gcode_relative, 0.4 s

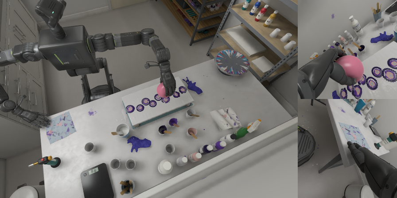R 337 -366 -13, 3 2 -100, 51 86 4, 29, tips 56 104 74, 26 143 97, 4 153 102, -17 145 98, -40 123 85. L 421 587 280, 0 0 -100, -98 -18 0, 76, tips 16 0 124, 21 -90 126, 4 -91 125, -13 -88 122, -28 -87 109. Base. Camera 890 395 1097, -46 9 -89, 19 98 0

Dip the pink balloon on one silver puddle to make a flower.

T1 G91 G1 X0.0 Y0.0 Z0.0 A0.0 B0.0 C0.0 S14.3
T2 G91 G1 X-40.5 Y103.8 Z-11.8 A0.0 B-0.2 C6.9 S61.2
